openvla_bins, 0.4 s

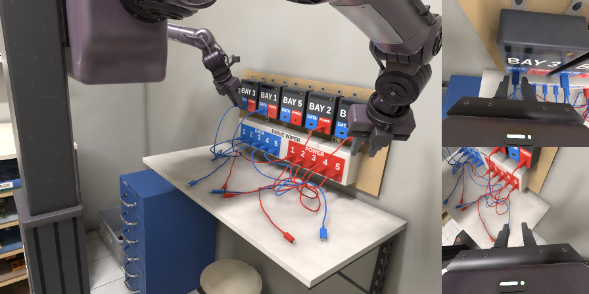R 309 6 702, 5 56 83, 99 9 -13, 27. L 68 -173 1272, 45 66 60, 59 29 -75, 27. Base. Camera 453, 5 -95 -31

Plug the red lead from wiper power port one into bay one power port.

128 128 128 128 128 128 62 123 122 119 128 131 129 62 128 128 128
